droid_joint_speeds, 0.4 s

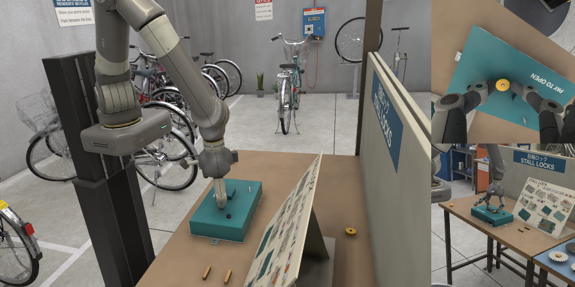R joints 35 32 28 128 -33 33 -120, 457 -54 84, -4 6 -100, -56 82 7, 27, tips 0 -26 176, 30 124 157, 0 24 178, -30 125 157. Torso joints 851. Base. Camera 874 -759 599, -47 80 -38, 88 47 -10

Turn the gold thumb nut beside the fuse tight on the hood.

[0.00, 0.00, 0.00, 0.00, 0.00, 0.00, 0.00, 0.88, 0.000, 0.009, 0.000, 0.000, 0.000, 0.000, 0.000, -0.012, -0.001, 0.000, 0.000, 0.000, 0.000, 0.000, 0.000, 0.000]
